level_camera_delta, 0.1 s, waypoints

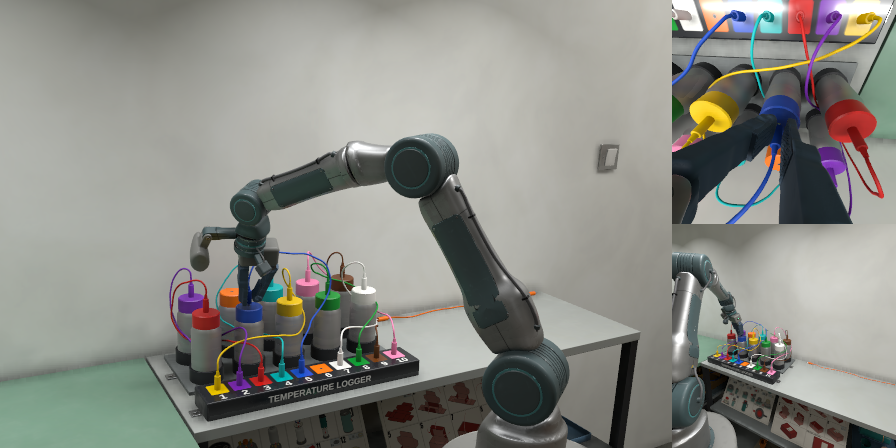R -183 502 1449, -10 94 34, -97 -2 -24, 11. Base. Camera 691, 1 22 98, 100 -3 0

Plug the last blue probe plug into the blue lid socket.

R501517498493499499489 B500500500
